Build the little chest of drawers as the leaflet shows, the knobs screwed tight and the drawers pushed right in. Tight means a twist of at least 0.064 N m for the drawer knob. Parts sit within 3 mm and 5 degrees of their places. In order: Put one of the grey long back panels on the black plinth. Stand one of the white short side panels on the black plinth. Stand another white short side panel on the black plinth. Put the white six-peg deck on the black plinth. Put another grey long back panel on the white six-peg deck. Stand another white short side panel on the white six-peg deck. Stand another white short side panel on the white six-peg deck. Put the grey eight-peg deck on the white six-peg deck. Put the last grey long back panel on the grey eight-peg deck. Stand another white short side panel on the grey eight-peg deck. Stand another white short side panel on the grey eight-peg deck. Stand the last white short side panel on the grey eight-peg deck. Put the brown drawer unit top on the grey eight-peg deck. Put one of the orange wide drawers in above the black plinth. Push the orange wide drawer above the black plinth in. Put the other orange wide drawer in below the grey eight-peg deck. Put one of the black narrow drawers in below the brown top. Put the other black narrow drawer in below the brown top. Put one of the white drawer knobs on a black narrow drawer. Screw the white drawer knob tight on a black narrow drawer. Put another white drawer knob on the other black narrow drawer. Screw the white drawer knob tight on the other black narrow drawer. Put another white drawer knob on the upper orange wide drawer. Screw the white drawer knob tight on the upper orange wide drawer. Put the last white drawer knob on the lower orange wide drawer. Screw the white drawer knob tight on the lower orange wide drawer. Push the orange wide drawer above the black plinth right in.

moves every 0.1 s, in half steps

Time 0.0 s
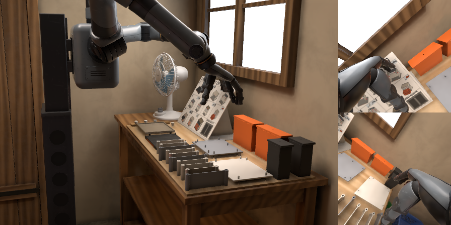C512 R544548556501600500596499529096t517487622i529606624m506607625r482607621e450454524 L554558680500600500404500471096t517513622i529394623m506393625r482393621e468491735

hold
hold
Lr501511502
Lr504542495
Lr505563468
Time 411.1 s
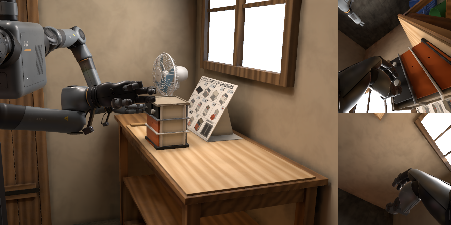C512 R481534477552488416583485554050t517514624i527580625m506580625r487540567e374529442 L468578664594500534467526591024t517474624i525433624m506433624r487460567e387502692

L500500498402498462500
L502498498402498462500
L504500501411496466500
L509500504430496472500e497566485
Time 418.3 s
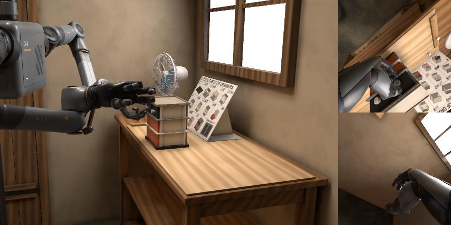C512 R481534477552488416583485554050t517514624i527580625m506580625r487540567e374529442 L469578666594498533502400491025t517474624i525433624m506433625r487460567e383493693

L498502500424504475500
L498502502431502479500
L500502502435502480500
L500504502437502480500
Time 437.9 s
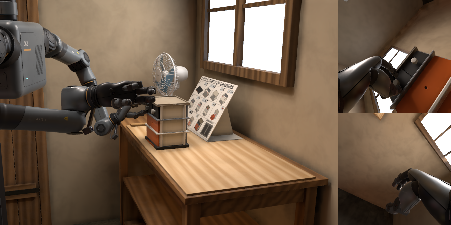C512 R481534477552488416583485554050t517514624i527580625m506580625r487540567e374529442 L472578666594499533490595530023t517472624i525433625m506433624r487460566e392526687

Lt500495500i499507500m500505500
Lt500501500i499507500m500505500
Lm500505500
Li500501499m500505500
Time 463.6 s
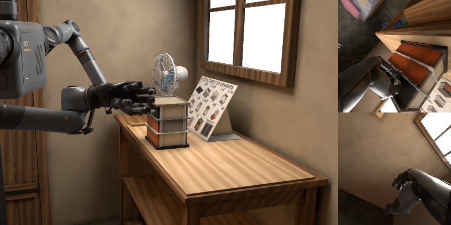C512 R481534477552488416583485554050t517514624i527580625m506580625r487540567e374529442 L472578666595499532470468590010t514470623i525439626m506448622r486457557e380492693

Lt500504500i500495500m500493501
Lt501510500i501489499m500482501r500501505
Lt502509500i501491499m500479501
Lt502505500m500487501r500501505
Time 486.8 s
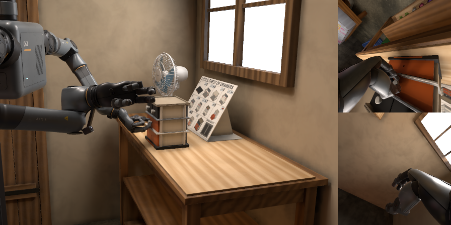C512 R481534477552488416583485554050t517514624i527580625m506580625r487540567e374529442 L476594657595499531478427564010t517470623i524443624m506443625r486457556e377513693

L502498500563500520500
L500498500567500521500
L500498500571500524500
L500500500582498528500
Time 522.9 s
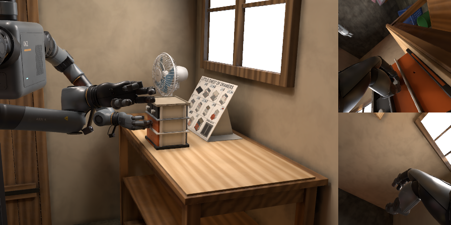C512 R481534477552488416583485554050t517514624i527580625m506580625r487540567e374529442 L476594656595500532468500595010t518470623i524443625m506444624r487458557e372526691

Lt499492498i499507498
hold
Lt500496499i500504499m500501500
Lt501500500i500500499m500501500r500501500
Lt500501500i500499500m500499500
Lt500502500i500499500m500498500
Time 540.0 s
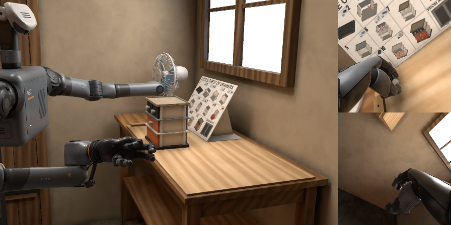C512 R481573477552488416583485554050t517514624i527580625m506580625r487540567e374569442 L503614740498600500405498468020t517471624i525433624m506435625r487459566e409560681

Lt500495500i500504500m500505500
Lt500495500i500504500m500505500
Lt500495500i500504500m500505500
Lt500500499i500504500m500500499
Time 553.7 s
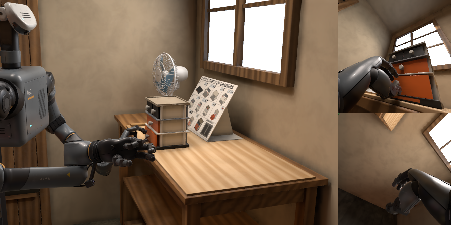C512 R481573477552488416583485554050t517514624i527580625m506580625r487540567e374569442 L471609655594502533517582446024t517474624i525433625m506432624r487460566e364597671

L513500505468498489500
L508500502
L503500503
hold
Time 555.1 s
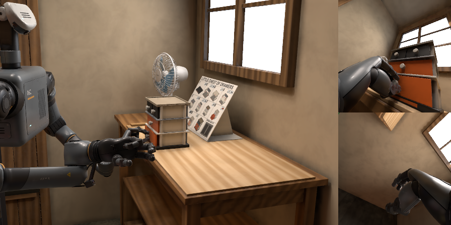C512 R481573477552488416583485554050t517514624i527580625m506580625r487540567e374569442 L473609656594503534520577439012t517470624i524443625m506439625r487460566e365600668

Lt501489497i500503498m500503498r500500497
Lt501491498
L500500500512500503500m500504499r500500497
L502500500533500509500t500493498r500500497
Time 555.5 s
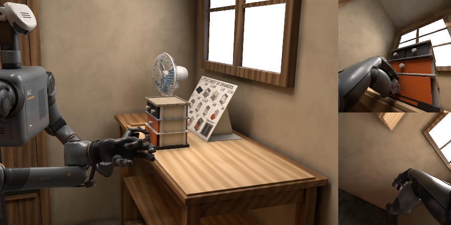C512 R481573477552488416583485554050t517514624i527580625m506580625r487540567e374569442 L473609655594502534518581444011t517468623i524442625m506439624r487460563e365599668

L506500501559502519500i500505499r500500497
L506502501584504529500e512444556
L506504501599504532500t500492498r500500497
L505504503605502533500
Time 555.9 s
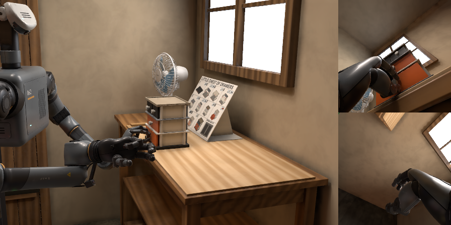C512 R481573477552488416583485554050t517514624i527580625m506580625r487540567e374569442 L474609655594501533501600494011t517468623i524443625m506440624r487460560e367589679

L505502503607502534500t501490497r500499498
L505502503607502536500t501489497i500505498m500505498
L503502503605502535500r500499499
R500500500 L500502500605502535500r500499499
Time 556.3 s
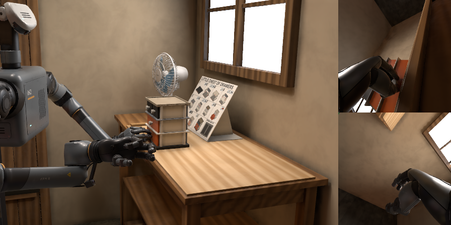C512 R481573477552488416583485554050t517514624i527580625m506580625r487540567e374569442 L476610656595499533475563573010t517468623i524443625m506440624r487458558e368568690

L500500500605502535500r500499499
L500500500605500535500r500499499
L500500502601500534500
L500498502599500534500
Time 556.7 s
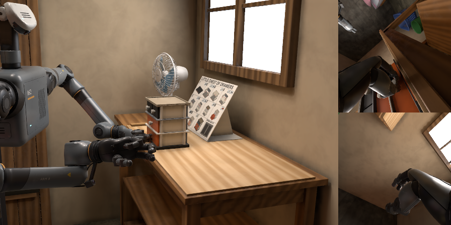C512 R481573477552488416583485554050t517514624i527580625m506580625r487540567e374569442 L476610656595499532468486594010t517468623i524442625m506440624r486457556e370545694

L500498502591500532500
L498498500576502527500
L498498498565502522500
L500498500559500519500
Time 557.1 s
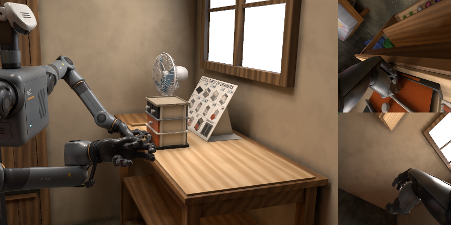C512 R481573477552488416583485554050t517514624i527580625m506580625r487540567e374569442 L476610656595500532475438574010t517468623i524442625m506440624r486457556e371534694

L502498500558500517500
L502498500558500517500
L500498502559498519500
L500498502567498521500
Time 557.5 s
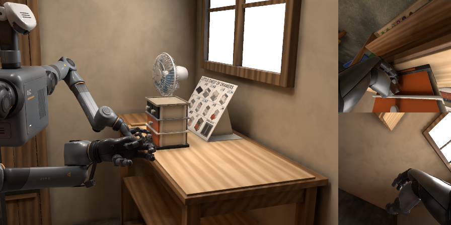C512 R481573477552488416583485554050t517514624i527580625m506580625r487540567e374569442 L476609656595499532487407535010t518468623i524442625m506441624r486457556e373536694

L499504504576498525500
L503506507582498528500
L504510511574498525500t497490497i499507497m500502498
L503510513560498517500
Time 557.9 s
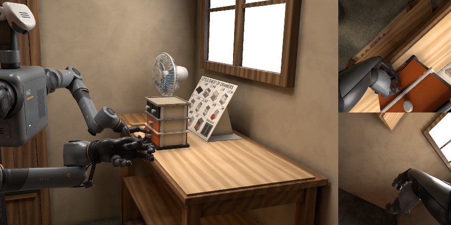C512 R481573476552488415583485553050t517514624i527580625m506580625r487540567e374569442 L475608655595501531506401485009t520468624i524442624m506443624r486457556e380548693

R505500505 L502512517535496508500t498489497i500506498m500501498
R505500507 L504512517516496501500
hold
hold
Lt499492498i500504499m500501499
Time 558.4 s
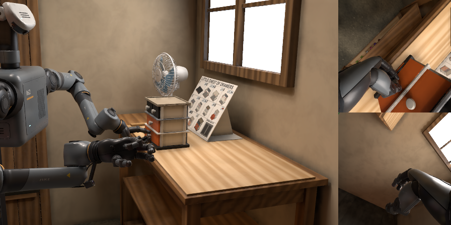C512 R481574477552488416583485553050t517514624i527580625m506580625r487540567e374569442 L475608655595502532510403477009t520469624i524442625m506444624r486457556e383552693

Lt500498500i500501500m500500499
Lt500501500i500499500m500499500
Li500498500m500498500
Lt499501500i500497500m500496500
Lt499501500i500497500m500494500
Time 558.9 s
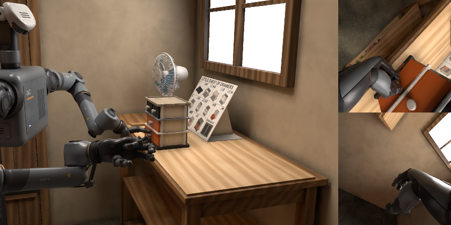C512 R481574477552488416583485553050t517514624i527580625m506580625r487540567e374569442 L475608655595502532510403477012t521472624i525440625m506445624r486457556e383552693

Lt498505499i501493500m500487500r500501502
Lt497505499m500485500r500501505
R502500502 L504510517t497503500i500495500m500482501r500501505
Lt498501500i500497500m500480502r500501506
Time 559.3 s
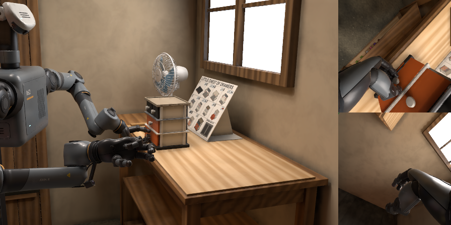C512 R481574476552488416583485553050t517514624i527580625m506580625r487540567e374569442 L475608655595502532510403476018t518474623i525434624m506444621r487459561e383552693

Lm500478503r500501505
Lt498503501i500498500m500477504r500501504
L502516519501498496500m500476504
L494518517482498490500t499505501m500475504r500500501
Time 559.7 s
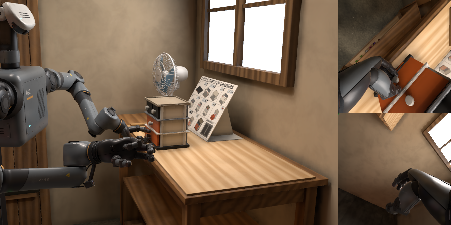C512 R481574476552488416583485554050t517514624i527580625m506580625r487540567e374569442 L475607655595501532509403477018t516471623i525432624m506441621r487460566e383552693

L489520514459498483500t499506501m500474504
L488520510436498476500t500507501i500501500m500473504
R503500503 L491518504421498470500t501501500m500474504
L496516499420500472500t501498500i500501500
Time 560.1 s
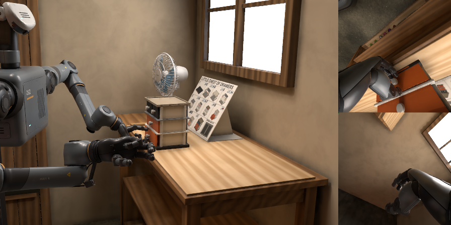C512 R481573478552487416583485554050t517514624i527580625m506580625r487540567e375569442 L473608656595499533492403521029t516477624i525432624m506430624r487460566e374538694

R502502498 L503514497427502476500t501497500i500501500m500481503e476472497
L505510497435502478500m500486502e473500500
L504508501439500478500m500492501
L501506504441498479500m500499500
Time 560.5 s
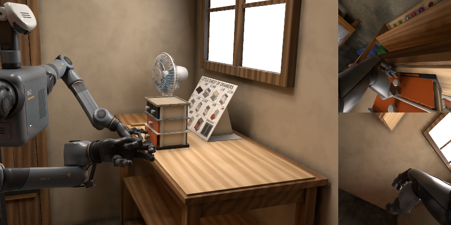C512 R481574477552488416583485554050t517514624i527580625m506580625r487540567e374569442 L473609655595500531480423561033t517474624i525433624m506416627r487460566e369534694

R502500500 L499502506441500479500m500511499e481522502
L497502503435500478500m500516498
R502500502 L499502504424500475500m500514498
L502500502414500471500m500508499
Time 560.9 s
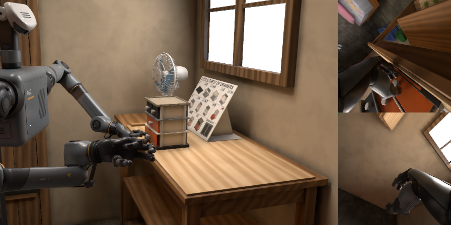C512 R481573477552488416583485553050t517514624i527580625m506580625r487540567e374569442 L473610655595499532469472591026t517474624i525433624m506429625r487460566e366541694

L500500500404500469500
L500502500399502466500
L500500498395502465500
L501500496395500465500
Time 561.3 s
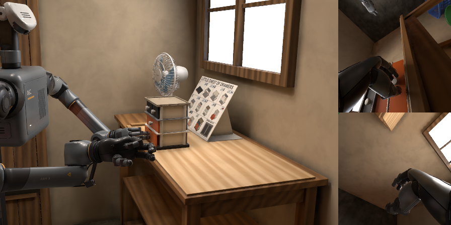C512 R481573477552488416583485554050t517514624i527580625m506580625r487540567e374569442 L473610655595500532472548583025t517474624i525433624m506433625r487460566e362562692

L500500498395500465500
R498500498 L500500498395500465500
L500498498395500465500
L500498498395498465500
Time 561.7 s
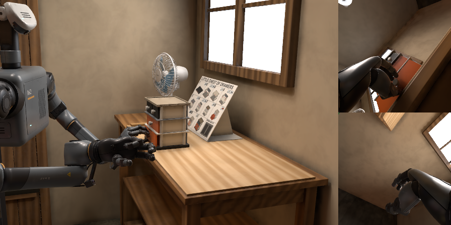C512 R481573477552488416583485554050t517514624i527580625m506580625r487540567e374569442 L473610655595500531493597523025t517474624i525433624m506433625r487460566e362585681

R500502500 L500500500395498467500
L502500502397498467500
L507500504416498471500
L513500505439498478500
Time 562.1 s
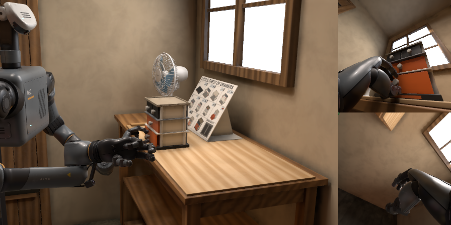C512 R481574477552488416583485554050t517514624i527580625m506580625r487540567e374569442 L473610655595500533517587453025t517474624i525433624m506433625r487460566e363600667

L513500507466500488500
L509500504486500497500
L505500503
hold
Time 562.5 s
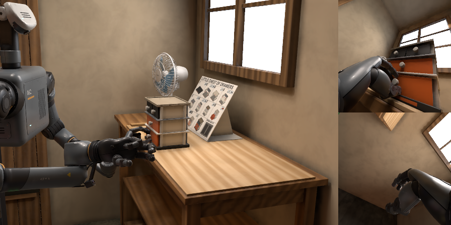C512 R481573477552488416583485554050t517514624i527580625m506580625r487540567e374569442 L475610656594500533521577440025t517474624i525433624m506433625r487460566e364602664

hold
hold
Lt500495500i500504500m500505500
hold
Lt500494500i500504500m500506500
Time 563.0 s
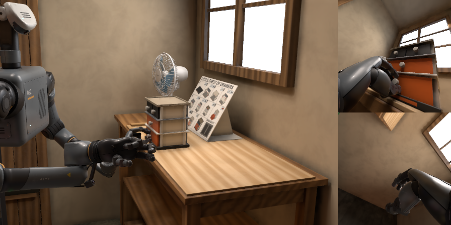C512 R481574477552488416583485554050t517514624i527580625m506580625r487540567e374569442 L475610656594500533521577440018t517471624i525436625m506436625r487460566e364602664

Lt500499500i500504500m500506500
Li500504500m500506500
Lt500500499i500505500m500506499
Li500503500m500501499
Lt501493499i500501500m500502499
Lt501488498i500502499m500503499r500500498
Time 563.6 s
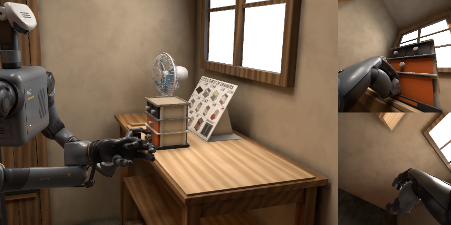C512 R481574477552488416583485554050t517514624i527580625m506580625r487540567e374569442 L475610656594500533521577440012t517470624i525440625m506442625r487460566e364602664

Lt501486497i500504498m500505498r500500497
L500500500509500504500r500500497
L500500500530500511500i500505498r500500497
L500500500557500519500r500500497
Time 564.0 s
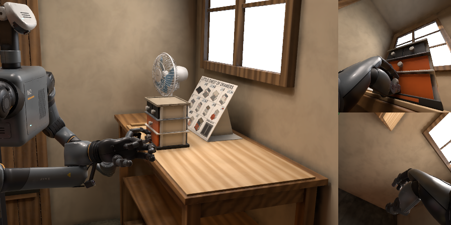C512 R481574477552488416583485554050t517514624i527580625m506580625r487540567e374569442 L475610656594500533516587453011t517468624i525440624m506443625r487460562e364601666

L500500500584500527500t501489497r500500497
L502500500599500532500
L502500500605500535500r500499497
L500502500605500535500
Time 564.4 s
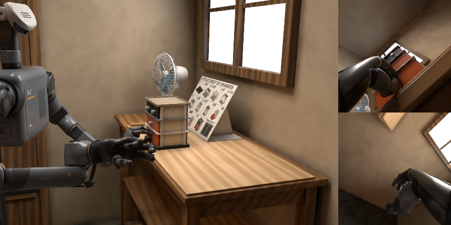C512 R481573477552488416583485554050t517514624i527580625m506580625r487540567e374569442 L476610656594500533495599514010t518468624i525439625m506443625r487459559e364588679

L500502500605502535500
L500502500605502535500t500490497i499507498r500499498
L500502502605500535500
L500502502605500535500
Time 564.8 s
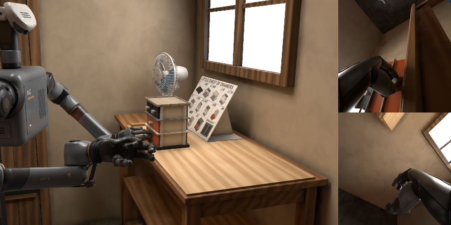C512 R481573477552488416583485554050t517514624i527580625m506580625r487540567e374569442 L476610656594499533471547583010t518467623i525439625m506442625r487458557e364566691

L500502502605502535500
L500504502601502534500
L502504502595500533500t499492498m500506497r500499500
L500504502588500529500
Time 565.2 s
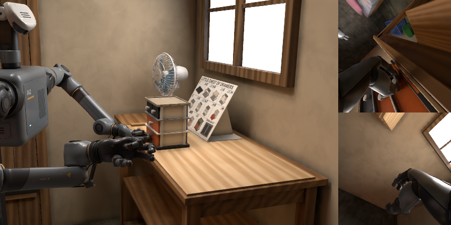C512 R481574477552488416583485554050t517514624i527580625m506580625r487540567e374569442 L476609656595499532469471591011t517468624i525440625m506442625r486457556e366544694

L500504502573500524500
L500502502559500521500e508472500
L500500502553500520500t501490497i500505498
L502502502553500518500
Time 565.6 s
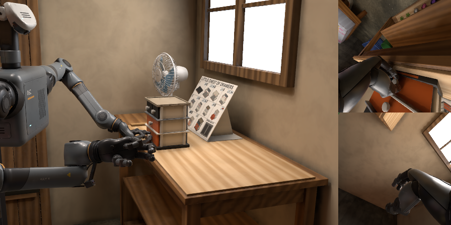C512 R481574477552488416583485554050t517514624i527580625m506580625r487540567e374569442 L476609656595499532477430568011t516468624i525440624m506442625r486457556e369537694

L502500502557500519500
L502500502559500519500
L501502504563498520500
L499502504571498524500
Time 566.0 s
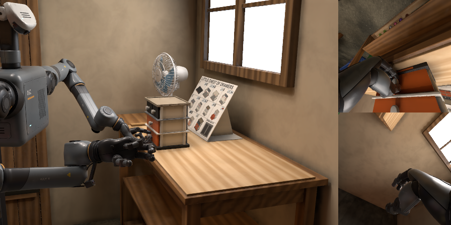C512 R481573477552488416583485554050t517514624i527580625m506580625r487540567e374569442 L476609656595498532487407535010t517468624i525440624m506443625r486457556e373538694

L499504506582498528500
L500508508578498527500
R505500505 L501510513567498523500
L503508513546498514500
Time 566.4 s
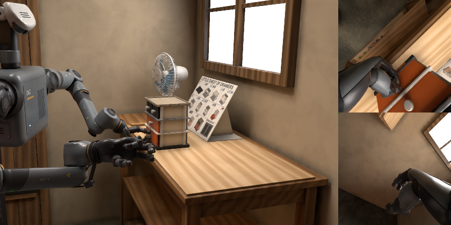C512 R481574476552488415583485553050t517514624i527580625m506580625r487540567e374569442 L476608655595502531508402481009t519469624i525440624m506446624r486457556e381550693

R503500505 L503508513523498505500t497489497m500501498
L503508515511498498500
hold
Lt496490497
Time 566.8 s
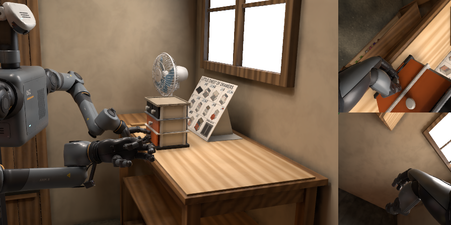C512 R481574477552488416583485553050t517514624i527580625m506580625r487540567e374569442 L475608655595502531509403476009t519468624i525440624m506446624r486457556e382553693

Lt498495499i500503499m500500499
Lt501500500i500499500m500499500
R501498504 Lt500501500
Lt500502500i500498500m500498500
Lt499502500i500498500m500496500
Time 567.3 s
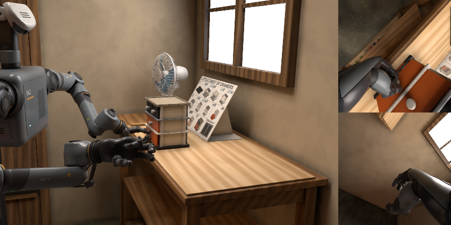C512 R481574477552488416583485554050t517514624i527580625m506580625r487540567e374569442 L475609655595502531510403476012t520471624i525438624m506447625r486457556e382553693

Lt499503500i500496500m500494500
R502500502 L505508513t498506499i500495500m500484499r500502504
Lt498505499i500497500m500480500r500501505
Lt498503500m500477502r500501505
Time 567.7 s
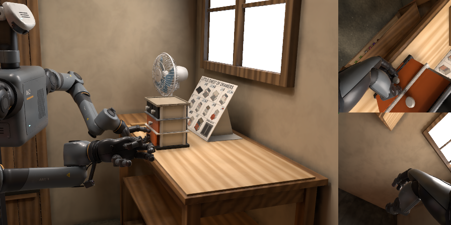C512 R481573477552488416583485554050t517514624i527580625m506580625r487540567e374569442 L475608655595501531509404475017t518473623i525433624m506446620r487458560e382553693

Lm500476504r500501505
Lm500474505r500501505
L503516515t499505501m500472505r500501504
L499518512489498494500i500501500m500470505
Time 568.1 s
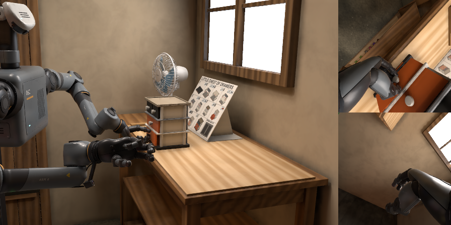C512 R481574476552488416583485554050t517514624i527580625m506580625r487540567e374569442 L475607655595501532509403476017t517471623i525432625m506443620r487460566e382553693

L492518510468498487500t498507501m500469505
L488520508445498478500t499508501m500468505
R503500503 L493520505430498474500t500503501i500502500m500470504
L496518499422498473500t501497500i500501500m500472503
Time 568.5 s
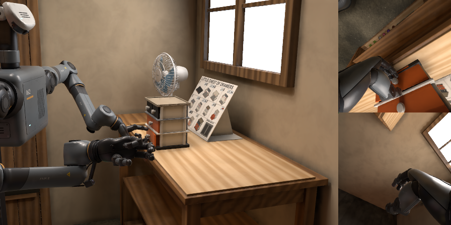C512 R481573477552487416583485554050t517514624i527580625m506580625r487540567e375569442 L473608657595499532493402518029t516478624i525433625m506431624r487460567e375540694

R504502499 L501516494424500473500
L506514493431502477500i500499500m500479502e467500499
R502502498 L507510495435502478500m500484502e456532503
R502502500 L504506501435500478500m500490501e442558502
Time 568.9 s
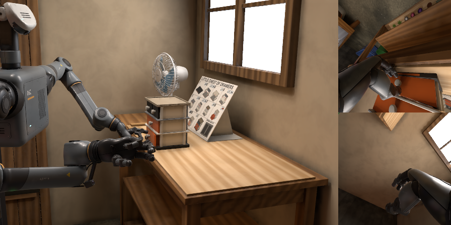C512 R481573477552488416583485554050t517514624i527580625m506580625r487540567e374569442 L474609654595500531479426564035t516474624i525433625m506413627r487460567e368536694

R502500502 L501504504439498478500m500499500e442562502
R502500502 L498502510445498482500m500515499e458546497
R502500502e502500500 L498502508441498479500t501498500m500519498e488522499
Re504500501 L501502506431498477500m500516498e510512500
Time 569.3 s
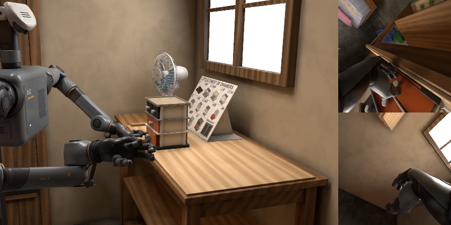C512 R481573477552488416583485553050t517514624i527580625m506580625r487540567e374569442 L473610655595499532470460587029t516474624i525433625m506424626r487460567e360545694

R502502502 L502500502422500475500
L500500500410502470500
L500500498401502466500
L500500498395500465500
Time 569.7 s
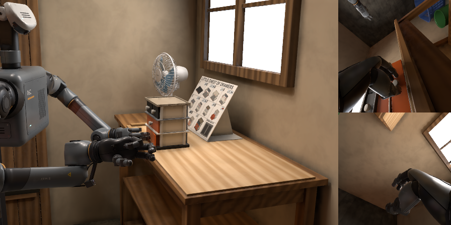C512 R481573477552488416583485554050t517514624i527580625m506580625r487540567e375569442 L473610655595499532471537588024t517473624i525433625m506432625r487460567e361558693

R500500498 L500500498395500465500
L500500498393500464500
R498500498 L501500496393500464500
L500500498395498465500
